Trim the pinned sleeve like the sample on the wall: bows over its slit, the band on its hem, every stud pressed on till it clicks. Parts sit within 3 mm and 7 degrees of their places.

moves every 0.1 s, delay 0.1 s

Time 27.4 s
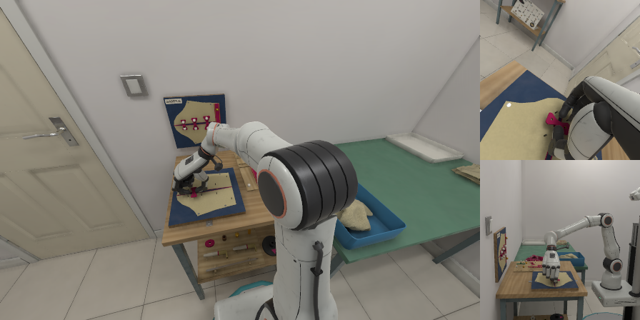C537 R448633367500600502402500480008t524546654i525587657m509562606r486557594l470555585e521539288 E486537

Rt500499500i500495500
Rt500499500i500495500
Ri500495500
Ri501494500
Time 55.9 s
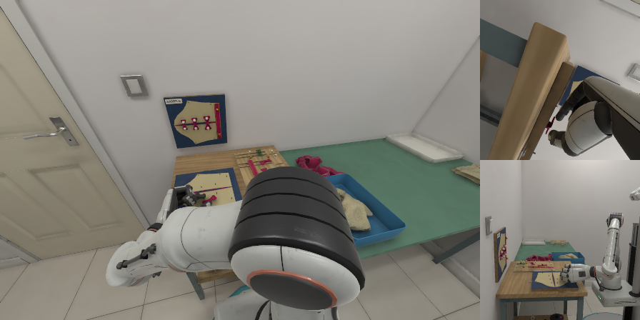C537 R464627353576524560438500578011t522543676i522589678m509562606r486557594l470556584e512537270 E486537

hold
R505501500501494500500
R509503501503489500500
R510506502503492499500
R506508503502497498500
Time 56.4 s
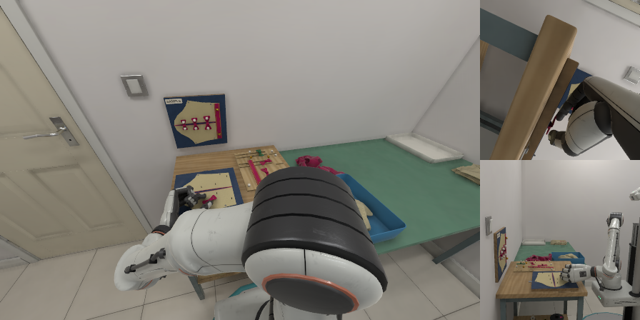C537 R465628353571523567432499573011t522543676i522589678m509562606r486557594l470556584e516537269 E486537

R503507502
R502505501501500499500
hold
hold
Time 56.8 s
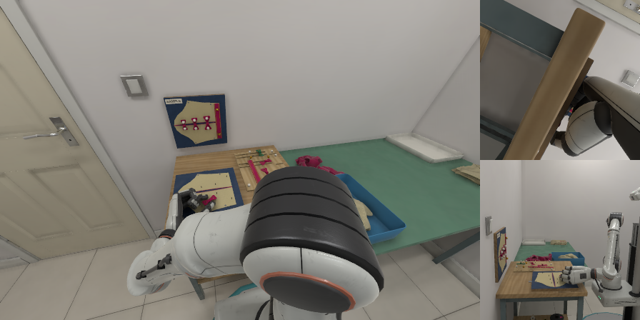C537 R467631354569520569430499571011t521543676i522589678m509562606r486557594l470556584e514537270 E486537

hold
Rt501505500i501494500
hold
Rt501505500i501493500
Rt501505500i501493500
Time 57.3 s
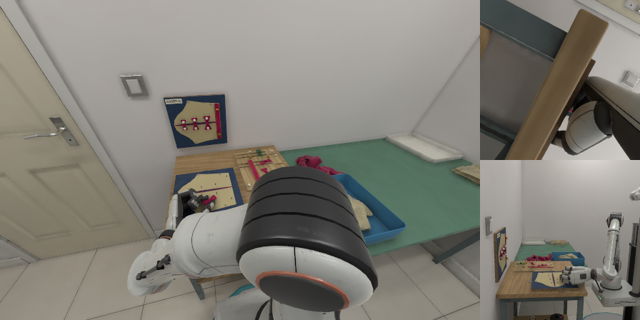C537 R467631354569519569430499571007t521546677i522586679m509562606r486557594l470556584e514537270 E486537

Ri501493499
Rt501505500i501492499
Rt501503499i501494498m500500499
Rt501507498i501491497m500500497r500500497l500500498
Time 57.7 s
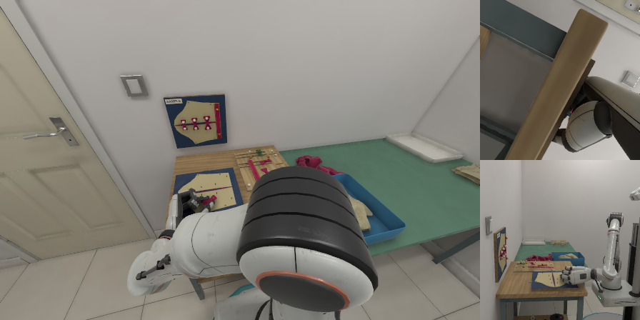C537 R467631354569519569430499571002t521548677i523582679m509562606r486557594l470556584e514537270 E486537

Rt502511496i502488496m500499495r500500496l500500496
Rm500500495r499500496l501500496
Rt502511497m500500495r499500496l501501496
Rm500500495r500500496l501501496
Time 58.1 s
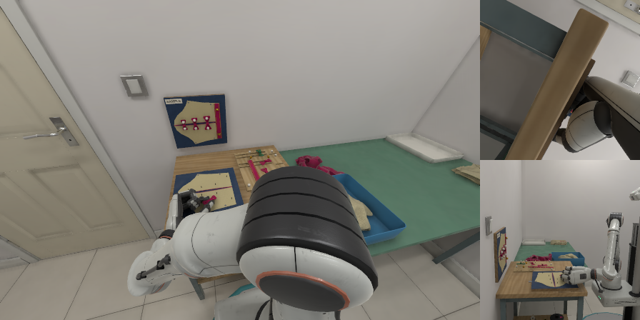C537 R467631354569519569430499571000t521550676i523580679m509561601r486557590l470556581e514537270 E486537

Rm500500496r500501496
Ri502489496m500500496r500501496l500501497
Rm500500496r500501496l500501497
R501499500m500500496r500501496l500501497
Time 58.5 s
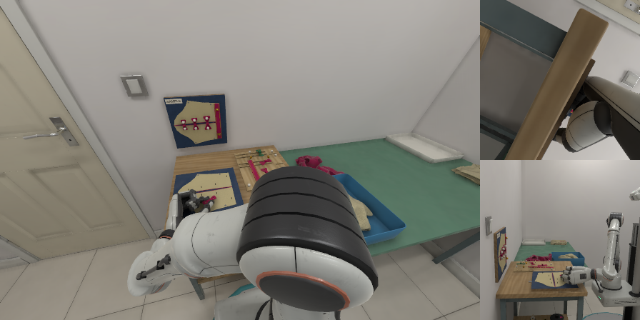C537 R467631354569519569430499571000t521551676i523579679m509562596r486558585l470557577e514537270 E486537

R501497500m500500496r500501497l500501497
R501494500499500501500
R501493500497500504500t501507498i500493498m500502498r499502498l500501499
R501492501494501508500t501504499i500496499m500501500r499502500l500500501
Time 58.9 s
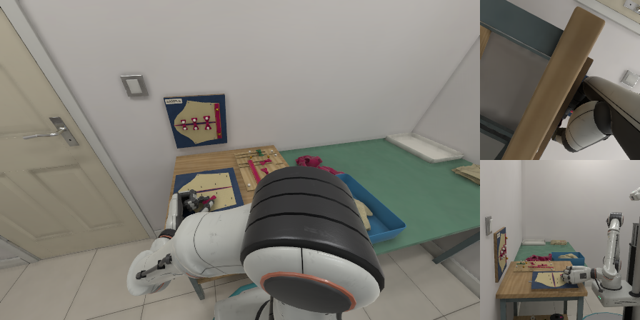C537 R467630354569520569430499571000t521551676i524578678m509562591r486559581l469559573e515537270 E486537

R501491501490501511500m500500502r499501502l501499502
R501490502486502515500m500499503l501499503
R501489504484503520500t501505498i501494498
R501487506482504523500t501506498i501493498l501500500
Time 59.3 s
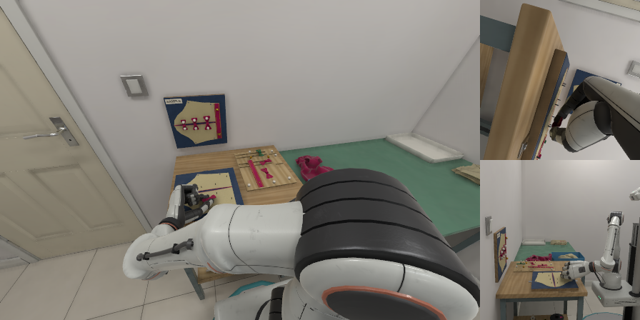C537 R467627354566541563432498573000t521550676i523579678m509563592r485560582l469558575e528535267 E486537

R501487507482505525500t501508498i501492498m500501499r500500499l500500499
R502488508483506525500t501509498i501491498m500501498r500501498l500501498
R503489508483506525500t501510498i501490497m500501497r500501497l500501498
R503490508484506525500t501510497
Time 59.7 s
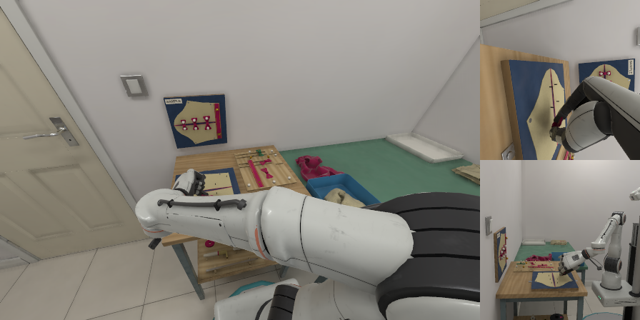C537 R466625356549576542439495579000t521550676i523579679m510563592r485560582l469559574e542536260 E486537

R503492508485506525500
R503494507487505523500
R504495507488504521500
R504497506489503519500
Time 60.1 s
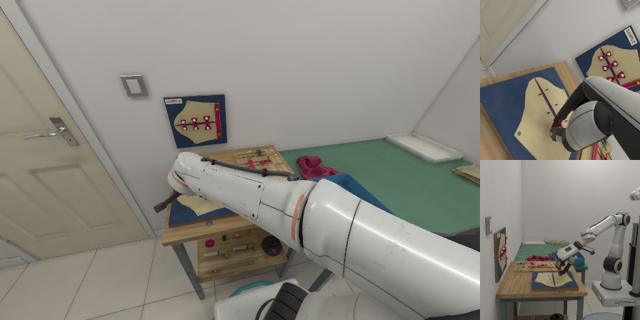C537 R465622358520596519448494585000t521550676i523578679m510564590r486561580l469559573e546538251 E486537

R504498505490503518500
R504499503491503518500
R504500502492502517500
R504501502492501517500t501509498i501492497m500500499r500501499l501500499
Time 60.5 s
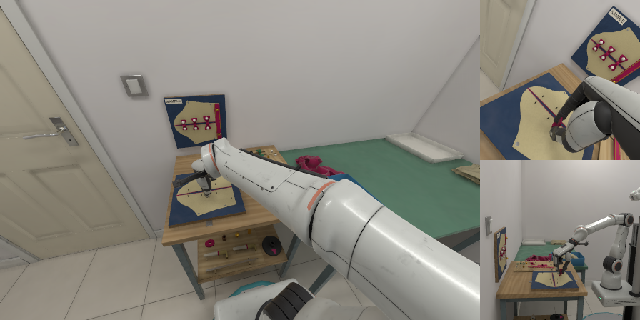C537 R465621360494600503453494588000t521550676i523578679m510564590r486561580l469559573e543538246 E486537

R503502501491500517500t502510497i502491496
R503504500491500517500i502491497
R504505499490500518500
R505506496488500521500t501510497
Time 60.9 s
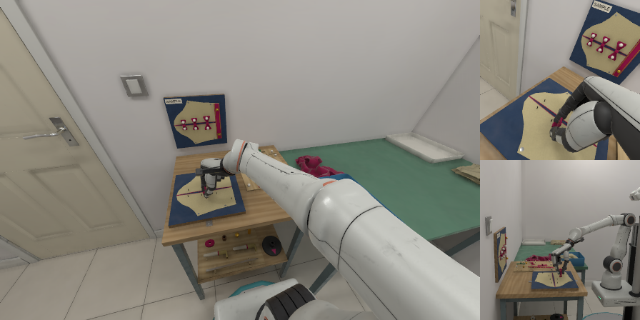C537 R465622360469595491455494589000t521551676i523578678m510564589r486561579l469559572e538538245 E486537

R505507495488500523500
R504507495489500522500
R504507494491500518500
R503505495493500512500
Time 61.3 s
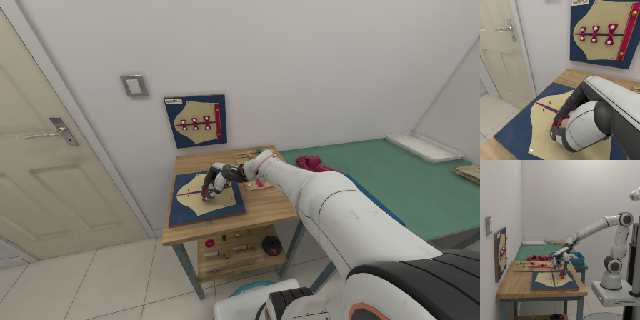C537 R465624357441577476457495590000t521551676i524579679m510564589r486561579l469559572e532536252 E486537

R501503496495500508500
hold
R500500499t501506499i500493498
Rt501503499i500496498m500500502r500499501l501499502
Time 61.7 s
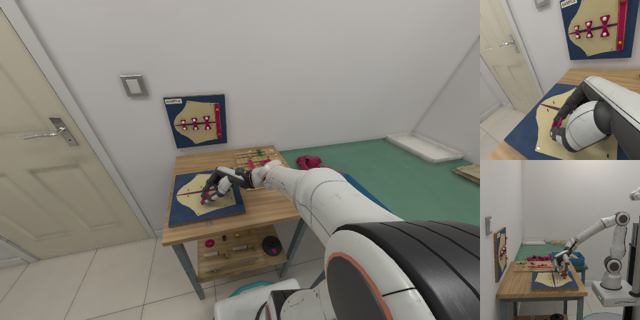C537 R465625356431566471458496591000t521551676i524579679m510564589r486561579l469559572e531536257 E486537

Rt501504499m500499504r500499503l501499503
Rr500499503l501499503
Rm499499503r500499503l501499502
hold
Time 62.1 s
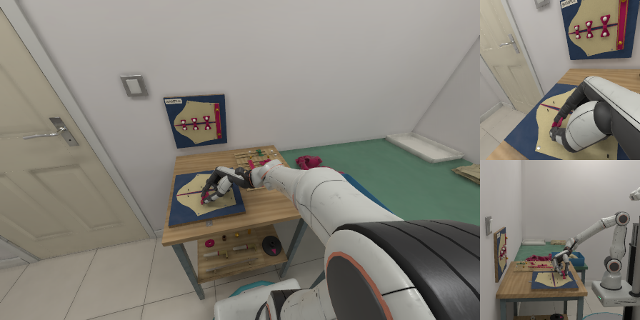C537 R465625356431567471458496591000t521550676i523579678m510563592r486560582l469558575e531536257 E486537

hold
R500500499
R500502499
R500503500
R501504500
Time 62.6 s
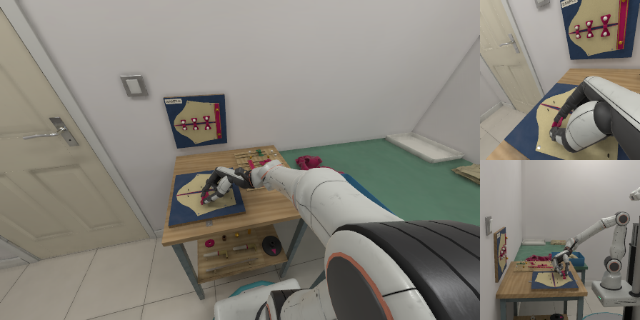C537 R465625355431567471458496591000t521550676i523579678m509562594r486559584l470557576e531536257 E486537

R502504500
R503504501
R503504501
R503504501
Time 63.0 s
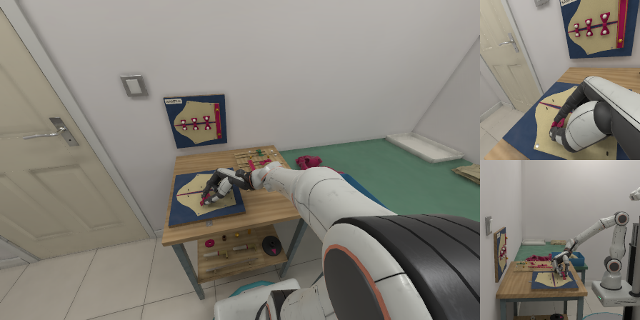C537 R466627356431566471458496591000t522550676i523579678m509562594r486559584l470557576e531536258 E486537

R502503501t500503499i500497499m500500501l500500501
Rt500501500i500499500l500500501
Rt500499500i500501500m500500499l500500499
Rt500499500i500501500m500500499l500500499
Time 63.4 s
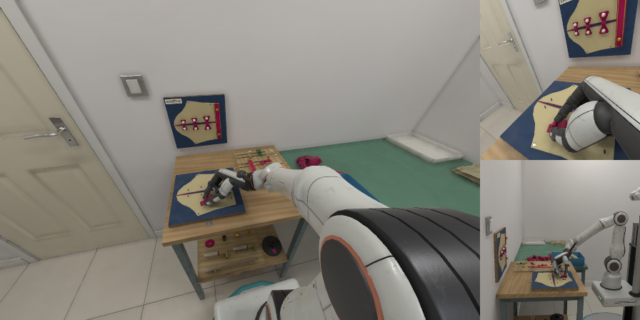C537 R466628356431567471458496591000t522549676i523580678m509562594r486559584l469557576e531535260 E486537

Rt500498500i500502500
R501500500t500498500i499503500
Rt500494500i499508500m500500502r500499502l501500502
Rt500495500m500498505r500499503l500500504
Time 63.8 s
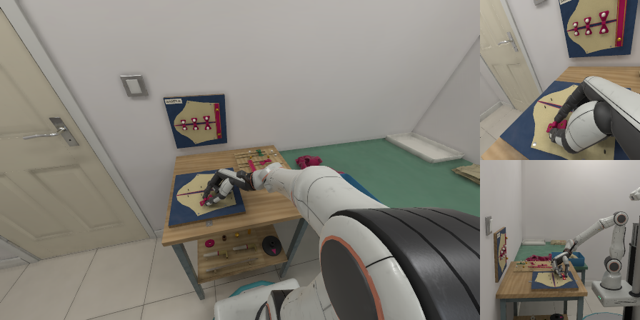C537 R466628356431567471458496591004t521547677i523582678m509562594r486559584l469557575e531535260 E486537

Rt500497500m500497506r500501505l500500504
Rm500498505r499501505l500500504
Rm500500503r500500503
Rm500501503r500500503l501500502
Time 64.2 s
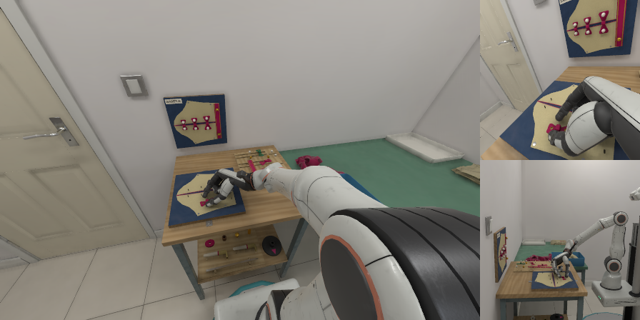C537 R467628356431567471458496591010t521543677i522589678m509560600r486559589l469557580e531535260 E486537

Rm500501503r500499502l501500502
Rr500499502
Rm500501502l500499502
R500498500r500499501
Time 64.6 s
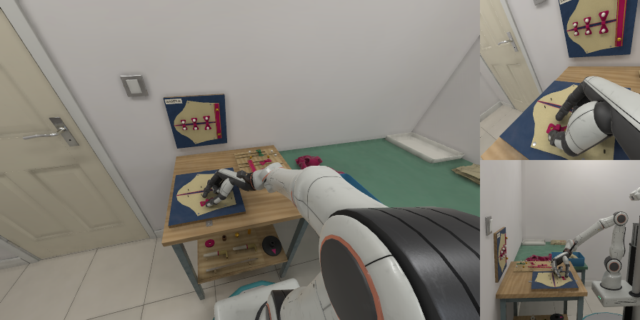C537 R467628356431567471458496591011t521543677i522589678m509561604r486558592l469557583e531535260 E486537

R500495500r500499501l501499501
R500491500501500499500t500501500
R500485502503498496500
R498481505505496491500
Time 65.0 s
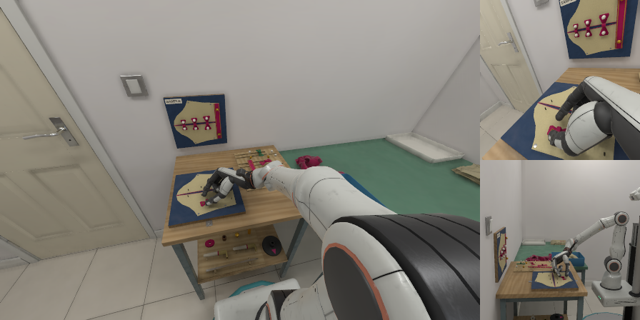C537 R466626356432568471458496590011t521543677i522589678m509561605r486557594l470556584e531536258 E486537

R496480506507494487500
R495481506508494486500
R496485505508494488500
R497489504507495491500
